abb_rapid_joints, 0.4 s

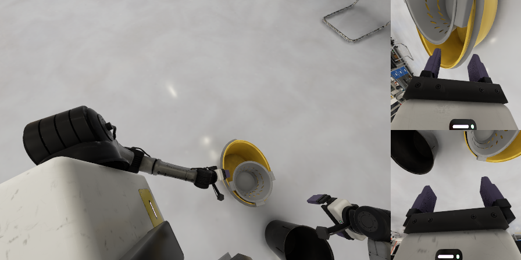R joints 57 44 -66 97 67 -92 47, 531 -255 586, 0 0 -100, 0 100 0, 94. L joints -9 11 -42 97 -20 -46 123, 346 28 335, 62 -22 -75, -70 26 -66, 58. Torso joints 49. Base. Camera 188 47 1172, 19 31 -93, 86 -51 0
T_ROB_R: MoveAbsJ [56.8,43.8,-66.1,96.6,66.8,-92.2,47.3], vmax, fine, tool0;
T_ROB_R: g_MoveTo 94.0;
T_ROB_L: MoveAbsJ [-8.9,10.9,-42.4,96.8,-20.1,-46.3,123.3], vmax, fine, tool0;
T_ROB_L: g_MoveTo 58.0;
Set_torso [49.4];
Set_base [0.0,0.0,0.0];

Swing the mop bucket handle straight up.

T_ROB_L: MoveAbsJ [-9.6,9.8,-41.3,94.7,-22.2,-43.9,124.9], vmax, fine, tool0;
